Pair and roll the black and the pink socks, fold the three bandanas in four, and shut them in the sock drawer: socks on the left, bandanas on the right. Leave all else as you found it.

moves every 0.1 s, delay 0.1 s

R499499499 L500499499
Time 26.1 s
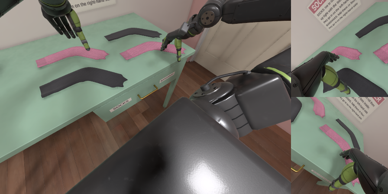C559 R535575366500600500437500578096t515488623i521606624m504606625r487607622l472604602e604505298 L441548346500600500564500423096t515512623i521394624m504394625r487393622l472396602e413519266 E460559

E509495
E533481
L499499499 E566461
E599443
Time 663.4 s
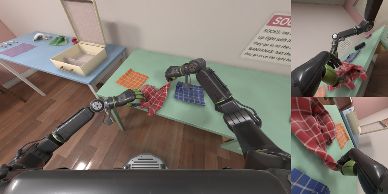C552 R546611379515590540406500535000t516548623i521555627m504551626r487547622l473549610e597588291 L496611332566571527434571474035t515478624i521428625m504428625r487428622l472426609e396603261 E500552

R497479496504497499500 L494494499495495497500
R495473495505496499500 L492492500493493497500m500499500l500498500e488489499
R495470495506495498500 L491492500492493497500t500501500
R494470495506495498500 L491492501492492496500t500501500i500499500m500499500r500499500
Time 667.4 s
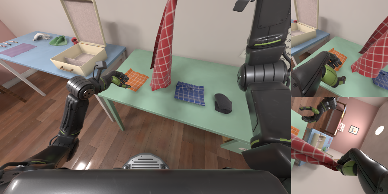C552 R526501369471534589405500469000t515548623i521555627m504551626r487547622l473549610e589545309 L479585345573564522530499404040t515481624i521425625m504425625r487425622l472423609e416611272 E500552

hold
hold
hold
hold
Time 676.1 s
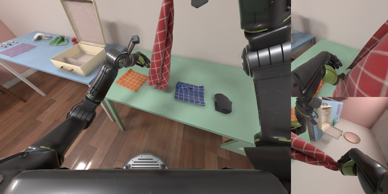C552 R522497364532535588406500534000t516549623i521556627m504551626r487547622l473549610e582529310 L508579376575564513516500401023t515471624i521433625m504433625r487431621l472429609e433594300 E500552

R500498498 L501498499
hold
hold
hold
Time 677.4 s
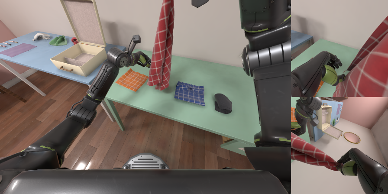C552 R523496364532535588406500534000t516549623i521556627m504551626r487547622l473549610e582529310 L510579376576564509512500401027t515474624i521432625m504432625r487431621l472429609e434593301 E500552

L506498505501508500500t500499500i500501500m500501500r500501500l500501500e500490507
L507499505500508500500i501500500m500500501r500503500l500503500e503491506
L508498504500508500500i500501500m500501500r500499500l500499500e503489507
L507499504500508500500e501489507
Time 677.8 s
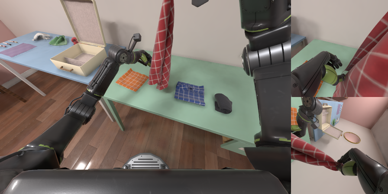C552 R522496364532535588406500534000t516549623i521556627m504551626r487547622l473549610e582529310 L513579378576564501501500400026t515473624i521432625m504432625r487433621l472431609e433589303 E500552

L507498505501507500500e503490506
L507499505500506500500t500499500r500502500l500502500
L509498504500505500500t499500500i500501500r500501500l501500500
L510500504500504500500t500499500i500499500r500503500l500503500
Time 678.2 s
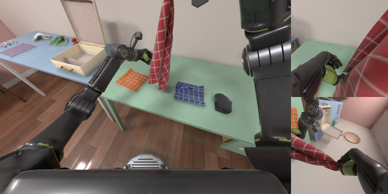C552 R522496364532535588406500534000t516549623i521556627m504551626r487547622l473549610e582529310 L516579381576565492490500401025t515473624i521433625m504433625r487433621l472431609e435584306 E500552

L510499505500503500500i500501500m500501500r500499500l500499500
L509499505500503500500
L508499503
L505499501501501500500
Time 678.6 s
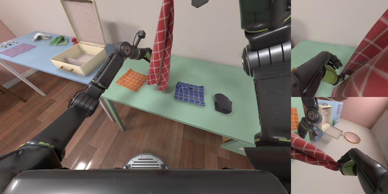C552 R523497364532535588406500534000t516549623i521556627m504551626r487547622l473549610e582529310 L521580383575565488484500401024t515472624i521433625m504433625r487434621l472432609e439581308 E500552

L502499500
hold
hold
hold
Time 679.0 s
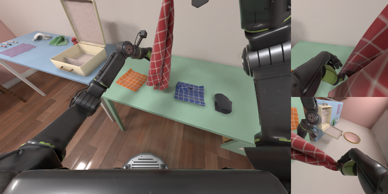C552 R523496364532535588406500534000t516549623i521556627m504551626r487547622l473549610e582529310 L522580384575565487483501401023t515472624i521434625m504434625r487433622l472431609e441581309 E500552

hold
hold
hold
hold
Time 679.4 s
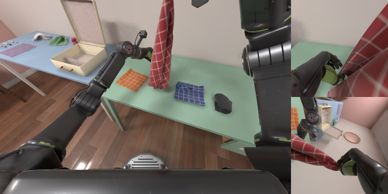C552 R523496364532535588406500534000t516549623i521556627m504551626r487547622l473549610e582529310 L522580384575565487483501401023t515472624i521434625m504434625r487433622l472431609e441581309 E500552

hold
hold
hold
hold
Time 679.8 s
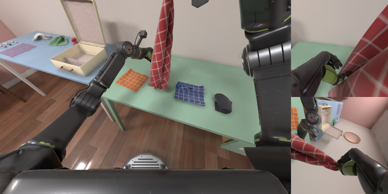C552 R523496364532535588406500534000t516549623i521556627m504551626r487547622l473549610e582529310 L522580384575565487483500401023t515472624i521434625m504434625r487433622l472431609e441581309 E500552

hold
hold
hold
hold
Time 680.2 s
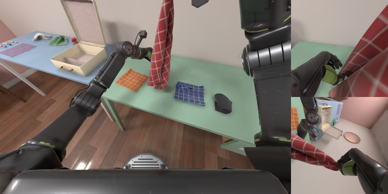C552 R523496364532535588406500534000t516549623i521556627m504551626r487547622l473549610e582529310 L522580384575565487483500401023t515472624i521434625m504434625r487433622l472431609e441581309 E500552

hold
hold
hold
hold
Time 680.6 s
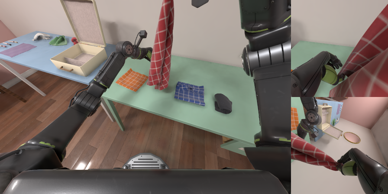C552 R523496364532535588406500534000t516549623i521556627m504551626r487547622l473549610e582529310 L522580384575565487483500401023t515472624i521434625m504434625r487433622l472431609e441581309 E500552

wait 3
Lt500499500r500502500l500502500
Lt500493499i500503500m500501500r500505500l500505500
L499499498499500499500t500496500i500504500m500504500
Lt500493498i500503499m500502499r500504500l500504500
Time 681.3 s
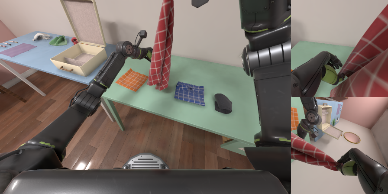C552 R523496364532535588406500534000t516549623i521556627m504551626r487547622l473549610e582529310 L522580384575565487483500401023t515472624i521434625m504434625r487434622l472432609e441581309 E500552

L499500498t501485495i500508498m500505499r500504500l500504500
L499499497t500497500i500504500m500504500r500505500l500506500
L499499496t500502502i500502501r500505500
L499499495t499505503i500501501m500503501r500505500l500506500
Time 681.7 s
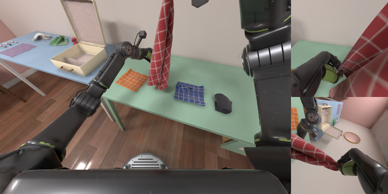C552 R523496364532535588406500534000t516549623i521556627m504551626r487547622l473549610e582529310 L522580383576564487483500401003t516459621i521442624m504439624r487441622l472439610e440581308 E500552

L499499496t500500501i500503500m500504500r500505500l500506500
Lt500496500i500504500m500505500r500505500l500506500
Lt500495500i500504500m500505500r500505500l501506500
Lt500496500i500504500m500505500r500505500l501505500
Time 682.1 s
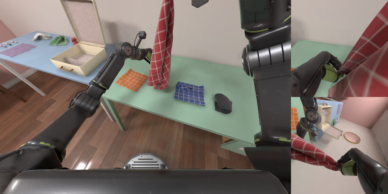C552 R523496364532535588406500534000t516549623i521556627m504551626r487547622l473549610e582529310 L522580382576564487483500401004t515462624i521444625m504443625r487447622l472446610e440582308 E500552

Lt500496500i500505500m500505500r500505500
Lt500495500i500505500m500505500
Lt500493499i500506499m500506499
Lt500494498m500502498
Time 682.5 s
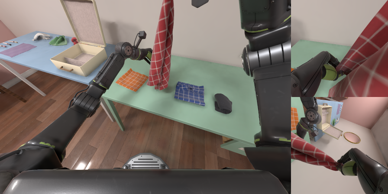C552 R523496364532535588406500534000t516549623i521556627m504551626r487547622l473549610e582529310 L522580382576564487483500401000t515461625i521446626m504448626r487452622l473451610e440582308 E500552

Lt501480493i499512496m501506497
Lt503469485i498518492m501509495
Lt504463481i497521490m501510495
hold
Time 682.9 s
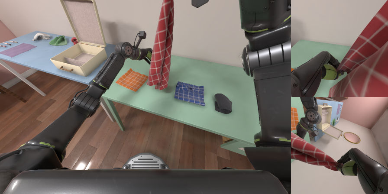C552 R523496364532535588406500534000t516549623i521556627m504551626r487547622l473549610e582529310 L522580382576564487483500401000t515460625i521447626m504450625r487453622l473451610e440582308 E500552

hold
hold
hold
hold
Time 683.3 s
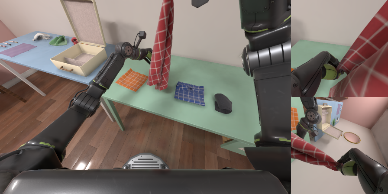C552 R523496364532535588406500534000t516549623i521556627m504551626r487547622l473549610e582529310 L522580382576564487483500401000t515458625i523446627m504451625r487453622l473451610e440582308 E500552

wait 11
R498499497501500500500 L496496500501501502500
R496499496502498499500 L491493501502503505500
R494499493504495499500 L485490504503504509500
R493499491505494499500 L480487506503505513500
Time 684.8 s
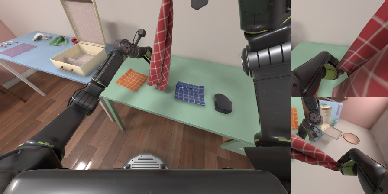C552 R521496363530533590405500532000t516549623i521556627m504551626r487547622l473549610e582530310 L519579383572568486480501402000t515458625i523446627m504451625r487453622l473451610e439580309 E500552

R492498491505493499500 L479485507504506514500
R491498491504493499500 L479485506504506514500
R491499491504493499500 L478485506504506514500
R492499491505493499500 L478485507504505514500
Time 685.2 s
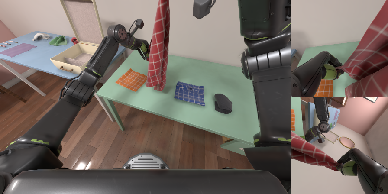C552 R517496360521526594402499522000t516549623i521556627m504551626r487547622l473549610e583532310 L509573386555582485472501404000t515458625i523446627m504451625r487453622l473451610e437569313 E500552

R492498491505493499500 L479485507504505514500
R492498491505493499500 L479484506505506514500
R492498491505493499500 L479484506505507514500
R492499491505493499500 L479484506505507513500
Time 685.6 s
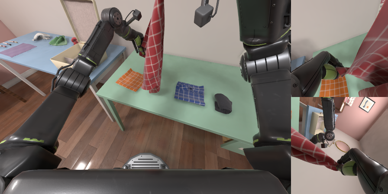C552 R514495357511518598401500511000t516549623i521556627m504551626r487547622l473549610e585535310 L499568390535593487463501407000t515458625i523446627m504451625r487453622l473451610e437558315 E500552

R491499492505493500500 L480483506506507512500
R491499492505493500500 L480482507507507512500
R491498491506493500500 L479482507508507512500
R492499491506492501500 L479482507508507512500
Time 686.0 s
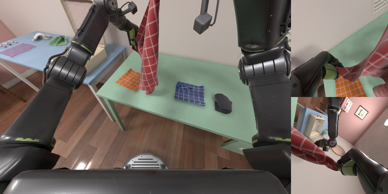C552 R509495354501511599400500501000t516548623i521556627m504551626r487547622l473549610e586538310 L489561394516598493453501412000t515458625i523446627m504451625r487453622l473451610e438548316 E500552

R492499491505492500500 L479482507507507512500
R492499492505493500500 L480482506507508512500
R492500492506493500500 L481482506507508512500
R492501492506493501500 L481482507507507512500
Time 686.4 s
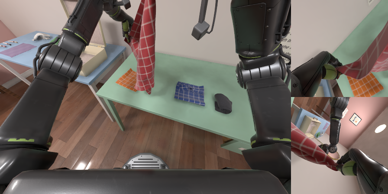C552 R505495351490502599401500490000t516548623i521556627m504551626r487547622l473549610e586542310 L480553398498600503443501418000t515457625i523446627m504451625r487453622l473451610e439539316 E500552

R492503492505493501500 L483482506508507511500
R492504492506493501500 L484483505509508510500
R492505492506493502500 L484483505510508509500
R492506492506493502500 L485484506510508509500
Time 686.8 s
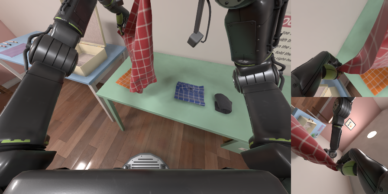C552 R501496348479494598402500479000t516548623i521555627m504551626r487547622l473549610e588547310 L472546402483597516433501426000t516457625i523446627m504451625r487453622l473451610e439533315 E500552

R492507492506493502500 L487483506510508509500
R493508492507494501500 L487483505509508509500
R493508493506494501500 L487483505509508509500
R493509493506493502500 L487484505510508509500
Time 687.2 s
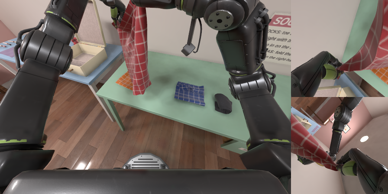C552 R498500345470484594405500470000t516548623i521555627m504551626r487547622l473549610e589555309 L465539406473591533424501435000t516457625i523446627m504451625r487453622l473451610e437530314 E500552

R493511493507493503500 L489484505510508509500
R493513493507494503500 L491485505510508508500
R493516494507495503500 L494484505511508507500
R494519494507495503500 L496485504512508507500
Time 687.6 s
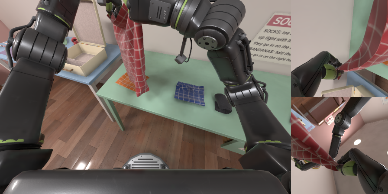C552 R495505342463474589408500461000t516548623i521555627m504551626r487547622l473549610e590563307 L461532410467581549417500445000t516457625i523446627m504451625r487453622l473451610e434529313 E500552

R494521494508495503500 L497486504512509507500
R494521495508495504500 L498486504511509507500
R495525495508496504500 L500487504511508506500e493501499
R496528495508496504500 L503489503511508505500
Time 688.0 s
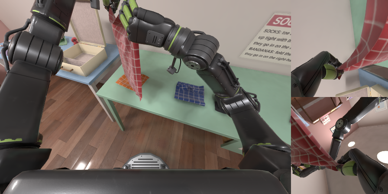C552 R492514340458462582411500454000t516548623i521555627m504551626r487547622l473549610e591575303 L460525413467567567410500456000t516457625i523446627m504451625r487453622l473451610e431530313 E500552

R497524496506497503500 L503492502509507504500
R498516498504499502500 L504495501506505502500
R499508499502499501500 L502497500
hold
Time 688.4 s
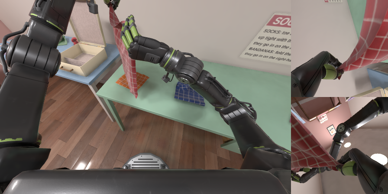C552 R490523339457453577412500452000t516548623i521555627m504551626r487547622l473549610e593584297 L461523415471557577407500464000t516457625i523446627m504451625r487453622l473451610e428532313 E500552

hold
hold
hold
hold
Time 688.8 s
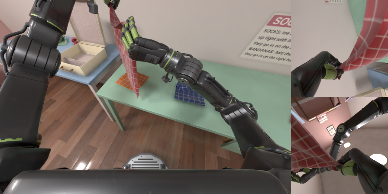C552 R491524339457453577413500451000t516548623i521555627m504551626r487547622l473549610e594584297 L461522415471557577407500464000t516457625i523446627m504451625r487453622l473451610e428532313 E500552

hold
L500499498500500501500
hold
hold
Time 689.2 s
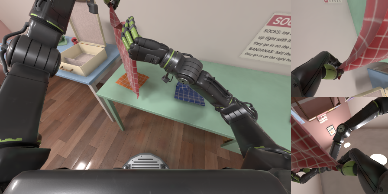C552 R491524339457453577413500451000t516548623i521555627m504551626r487547622l473549610e594583297 L461523415471557577407500464000t516457625i523446627m504451625r487453622l473451610e428532313 E500552

hold
hold
hold
hold
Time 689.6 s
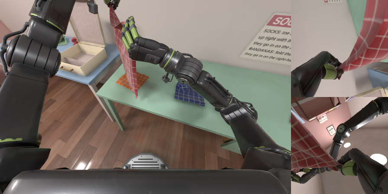C552 R490524339457453577413500451000t516548623i521555627m504551626r487547622l473549610e594583297 L461522415470557577407500464000t516457625i523446627m504451625r487453622l473451610e428532313 E500552

hold
hold
hold
hold
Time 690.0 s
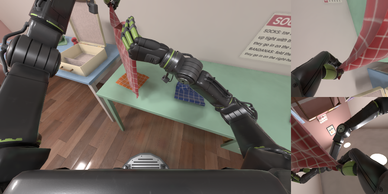C552 R490524339457453577413500451000t516548623i521555627m504551626r487547622l473549610e594583297 L461523415470557577407500464000t516457625i523446627m504451625r487453622l473451610e428532313 E500552

hold
hold
hold
hold
hold
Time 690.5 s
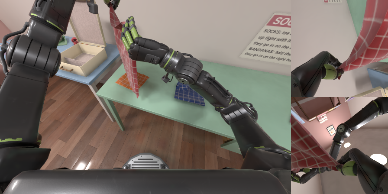C552 R490524339457453577413500451000t516548623i521555627m504551626r487547622l473549610e594583297 L461523415470557577407500464000t516457625i523446627m504451625r487453622l473451610e428532313 E500552

B500501498
B499503491
B498506480
B497510467
B496514456
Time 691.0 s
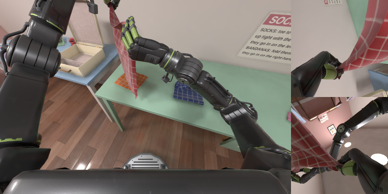C552 R490524339457453577413500451000t516548623i521555627m504551626r487547622l473549610e594583296 L461523415470557577407500464000t516457625i523446627m504451625r487453622l473451610e428532312 E500552

B494517447
B494519439
B494521432
B494523426
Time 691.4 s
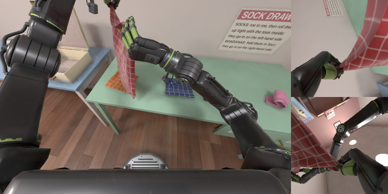C552 R490523339457453577413500451000t516549623i521556627m504551626r487547622l473549610e594583297 L461522415470557577407500464000t515457625i523446627m504451625r487453622l473451610e428532313 E500552

B493524423
B493524423
B493523425
B494522428
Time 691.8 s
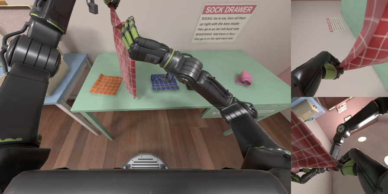C552 R490524339456453577413500451000t516549623i521556627m504551626r487547622l473549610e594583297 L461523415470557576407500464000t515457625i523446627m504451624r487453622l473451610e428532313 E500552

R500499499 B494521432
B494519439
B495516448
B496513458
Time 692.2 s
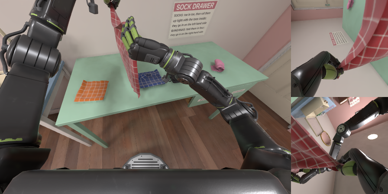C552 R490524339456453577413500451000t516549623i522556627m504551626r487547622l473549610e594583297 L461523415470557576407500464000t515457625i523446627m504451624r487453622l473451610e428532313 E500552

B497510469
B498506480
hold
hold
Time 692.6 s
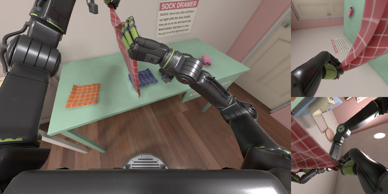C552 R490524339456453577413501451000t516549623i522556627m504551626r487547622l473549610e594583297 L461523415470557576407500464000t515457625i523446627m504451624r487453622l473451610e428532313 E500552

hold
hold
hold
hold
